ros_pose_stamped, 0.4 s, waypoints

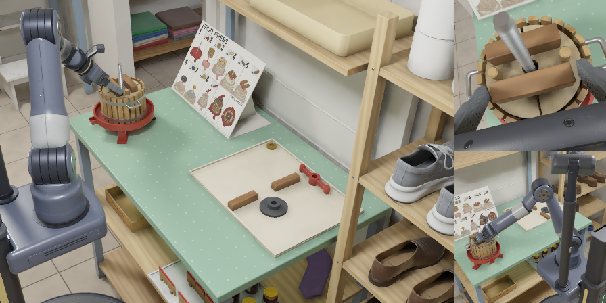R 419 371 1039, 69 -3 -72, -3 -100 1, 110. Base. Camera -313 -1351 2093, 47 66 -59, 82 -57 2
pose: {position: {x: 0.4185, y: 0.3715, z: 1.0387}, orientation: {x: 0.928, y: -0.013, z: 0.371, w: 0.011}}
gripper: {position: 0.1100}
base: {forward: 0.0000, left: 0.0000, turn_left: 0.000}

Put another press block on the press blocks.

pose: {position: {x: 0.3981, y: 0.3675, z: 1.0610}, orientation: {x: 0.929, y: -0.019, z: 0.369, w: 0.008}}
base: {forward: 0.0000, left: -0.0001, turn_left: 0.000}
